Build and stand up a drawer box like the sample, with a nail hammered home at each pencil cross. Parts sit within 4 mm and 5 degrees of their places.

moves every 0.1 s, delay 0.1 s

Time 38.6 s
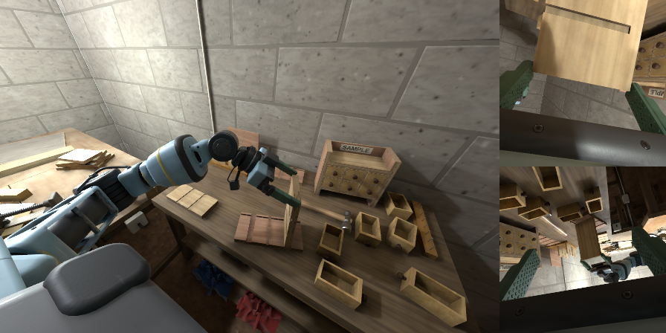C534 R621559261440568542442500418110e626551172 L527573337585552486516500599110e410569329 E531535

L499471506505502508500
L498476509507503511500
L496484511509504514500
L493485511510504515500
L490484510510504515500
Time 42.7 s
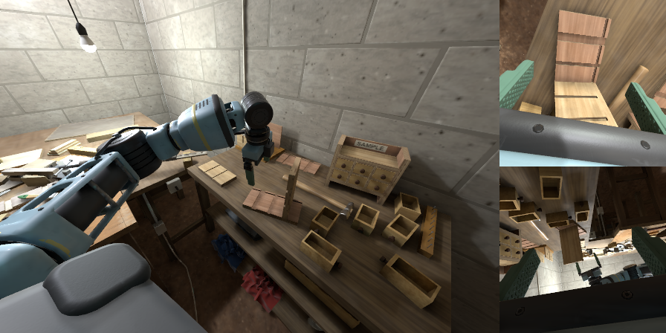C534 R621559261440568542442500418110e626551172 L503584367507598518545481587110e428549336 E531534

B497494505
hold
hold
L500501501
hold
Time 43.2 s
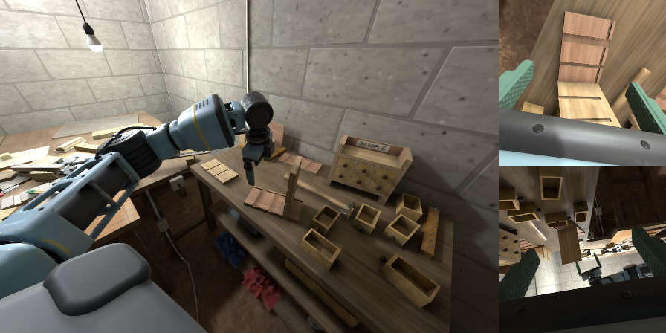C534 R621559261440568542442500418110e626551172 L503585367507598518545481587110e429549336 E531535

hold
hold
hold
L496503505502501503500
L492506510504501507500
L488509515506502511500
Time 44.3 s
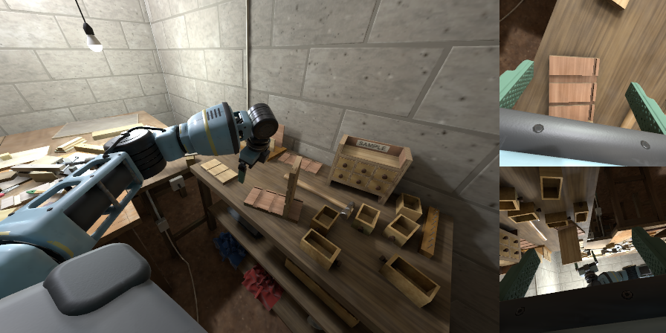C534 R621559261440568542442500418110e626551172 L493592380479592533556484581110e433549336 E531535

L483512523509503516500
L482512523509503516500
L482512523509503516500
L483512523509503517500e508502499
L483512523509503517500e509502499
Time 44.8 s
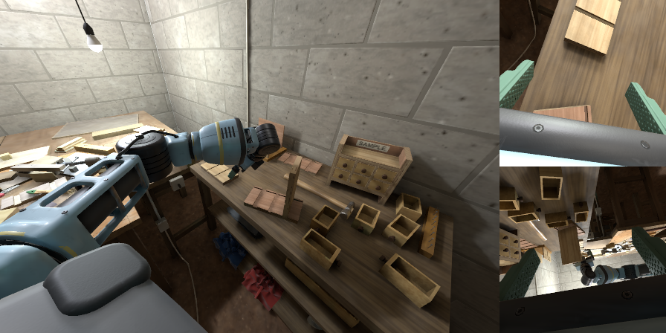C534 R621559261440568542442500418110e626551172 L483599392455575549565490575110e438550336 E531535

L484511523509503516500
L484513523509503516500
L485516521508503515500
L489525515506502511500
L494531509504502506500
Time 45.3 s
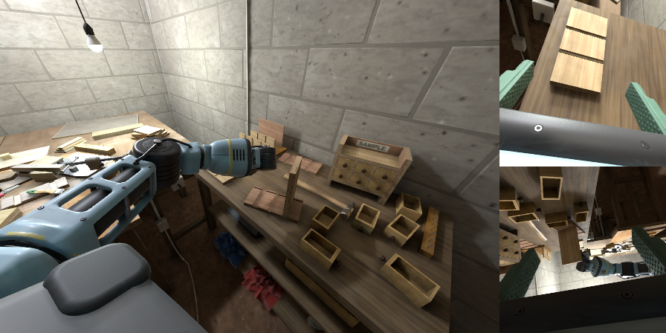C534 R621559261440568542442500418110e626551172 L475606404439551561571499571110e444556335 E531535

L498529503502501503500
L499521501
L500512500
hold
hold
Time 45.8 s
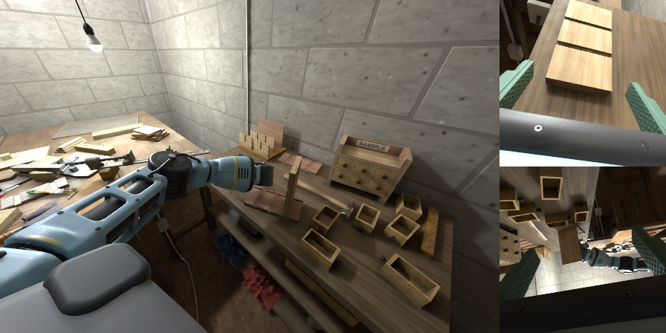C534 R621559261440568542442500418110e626551172 L474617406438546563571500570110e447562334 E531535

hold
L496506504
L493512508
L490516509
L491515510499501500500
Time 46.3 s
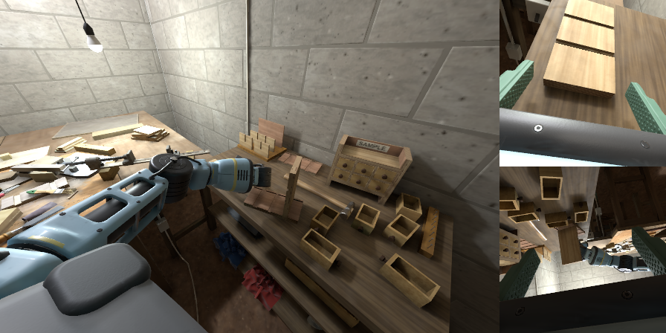C534 R621559261440568542442500418110e626551172 L471622408438547563571500570110e447565334 E531535

L492512508
L494509506
L497505503
hold
hold
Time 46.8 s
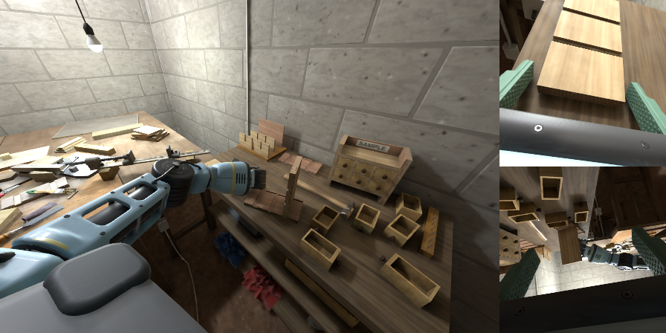C534 R621559261440568542442500418110e626551172 L468626411439547563572501569110e447567333 E531535

L500500500500500500460
L500500500500500500460
L500500500500500500460
L500500500500500500460
L500500500500500500490
L500500500500500500490
L500500500500500500490
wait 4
L500489500
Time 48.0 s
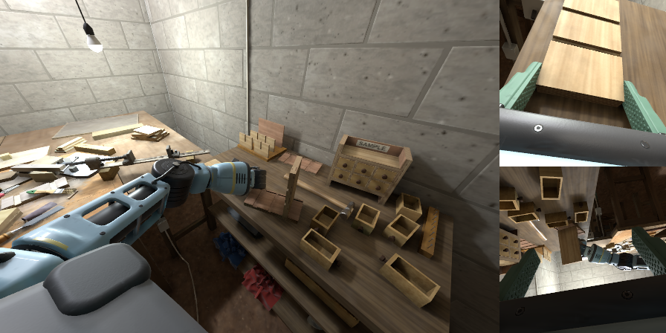C534 R621559261440568542442500418110e626551172 L468626411439547563572501569093e447567333 E531535

L501478499501499500500
L503469499503496497500e494481503
L505470497505494493500e497482504
L508473497508491490500
L509480496509489488500
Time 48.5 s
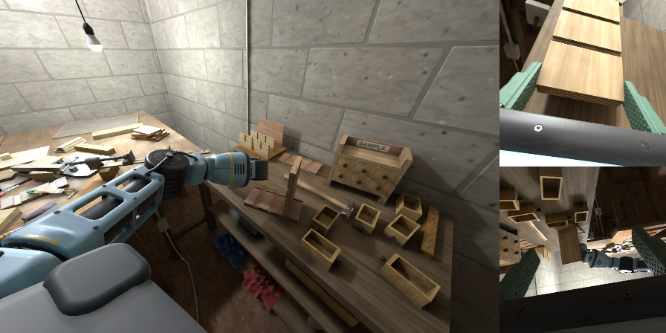C534 R621559261440568542442500418110e626551172 L470613410438549562567492574093e445559335 E531535

L509483496509489488500
L508482496509490488500
L508482496509490488500
L507482496508489488500
L507483496508489488500
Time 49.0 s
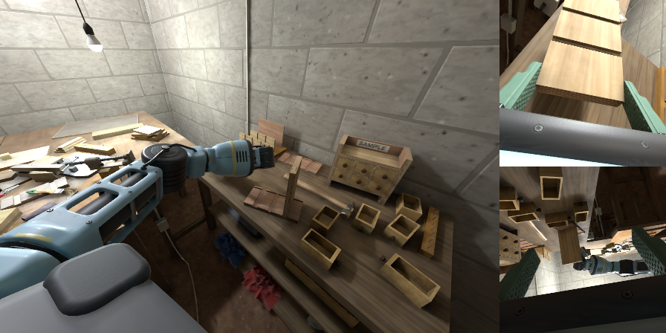C534 R621559261440568542442500418110e626551172 L475604408438554557546465582093e446556335 E531534

L507482496509489488500
L507482495509488489500
L508483495509488489500
L508485495508488489500
L507485495508488489500
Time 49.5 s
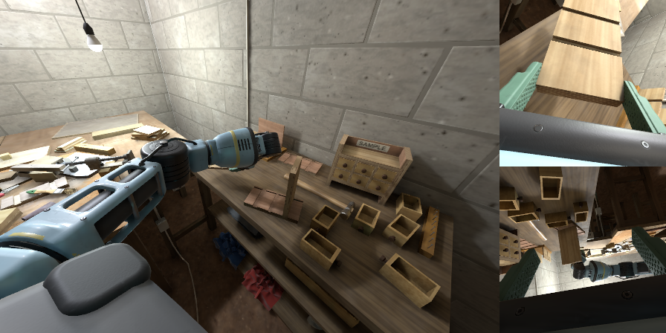C534 R621559261440568542442500418110e626551172 L479595406439559553517445582093e448553335 E531534

L507484495509488490500
L507483495509488490500
L507483495509488489500
L506484495508488489500
L506485495508488490500e504492499
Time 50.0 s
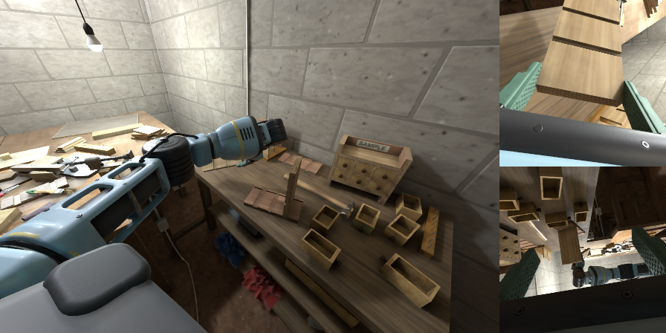C534 R621559261440568542442500418110e626551172 L482586403440564549486432572093e451551335 E531534

L506486494508488490500e505492500
L507487494508487491500
L507488494508487491500
L507488494508487491500
L507489494508487490500
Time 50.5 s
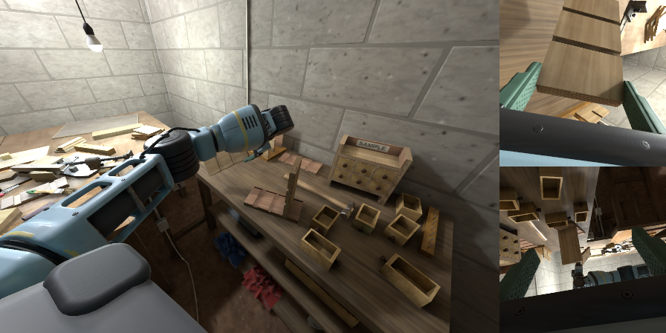C534 R621559261440568542442500418110e626551172 L486580400442568544457428554093e454548334 E531534

L507489493508486490500
L506490494508487491500e505494499
L503493496505492495500e501495499
Le500497500
hold
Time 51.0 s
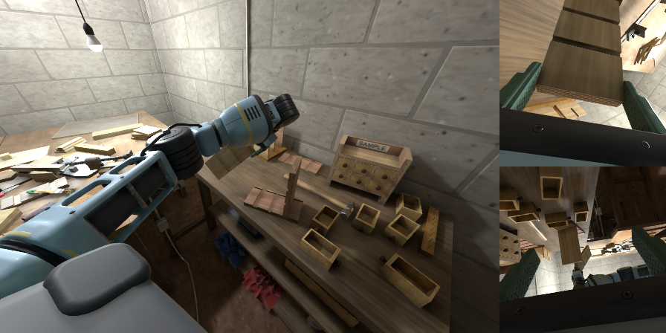C534 R621559261440568542442500418110e626551172 L489575397443571541437430535093e455546334 E531534

hold
L503496497503494497500e502495498
L506493494506488493500e503489497
L508491492507486491500e503486497
L507492492507486491500e503487498
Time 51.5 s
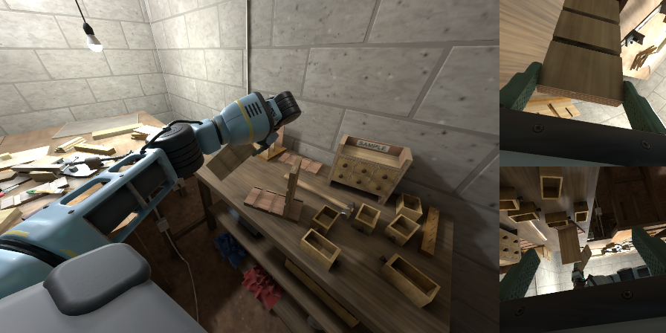C534 R621559261440568542442500418110e626551172 L490573396444573539429433523093e457542333 E531534

L506492492507486491500e501488498
L506492492507486491500e501490498
L506492491507485492500e503487497
L507494489505484493500e505486495
L508495488503483493500e509486494
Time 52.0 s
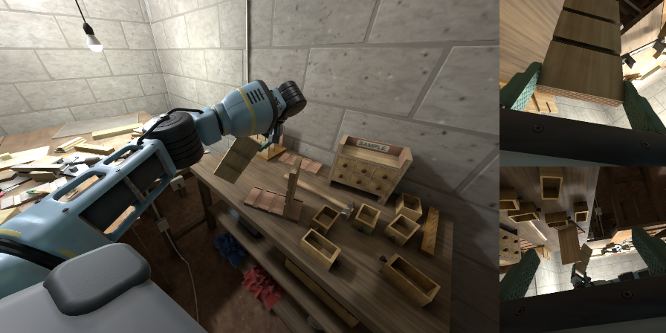C534 R622559261440568542442500418110e626551172 L494570391447577534416445493093e459536332 E531534

L509496487501483493500e514487494
L510495486499483494500e515488491
L509496485499483494500e516487493
L509498485499483495500e513489492
Re500499500 L508497485499483494500e511489493
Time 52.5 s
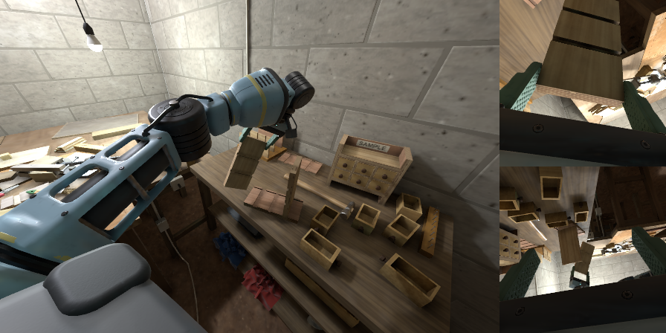C534 R621559261440568542442500418110e626551172 L499568384448584518417456465093e466529328 E531535

Re501500500 L508498485499482494500e508491494
L507498486501482494500e503493496
L505498489504484495500e498491499
L503498493507485496500e492489499
L502500495510485497500e491491501
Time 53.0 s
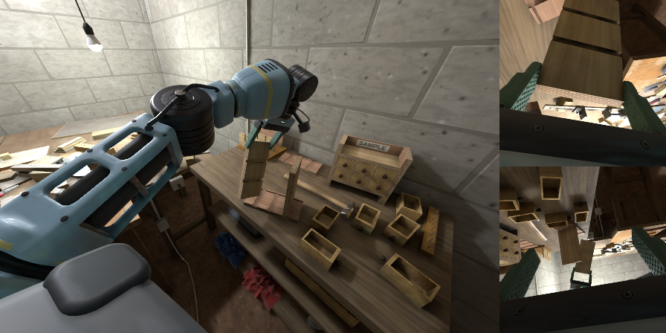C534 R621559261440568542442500418110e626550172 L502567377454589505428467439093e466524327 E531534

L503500497512486498500e491492500
L502500498512487498500e493489499
L502501498512487497500
L503501498512487497500
L503502498511487498500
